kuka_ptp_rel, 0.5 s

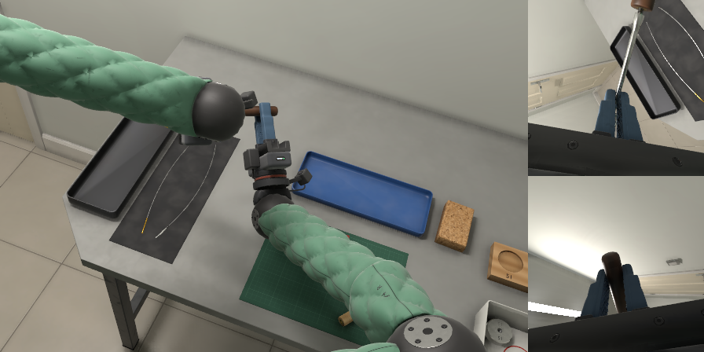R joints -52 117 23 109 110 66 90, 835 -466 252, 82 29 49, 38 37 -85, 18. L joints 125 -17 -115 77 -90 92 16, 763 -323 288, 60 43 -67, -68 -16 -72, 5. Torso joints 561. Camera 55 -527 1018, 63 3 -78, 16 -98 9

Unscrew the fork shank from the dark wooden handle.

R: PTP_REL {A1 0.04, A2 -0.03, A3 -0.01, A4 0.03, A5 -0.02, A6 -0.05, A7 0.01}
R: GRIP(0.1)
L: PTP_REL {A1 -10.83, A2 5.22, A3 11.99, A4 -13.46, A5 21.20, A6 5.83, A7 -10.13}
L: GRIP(0.0)
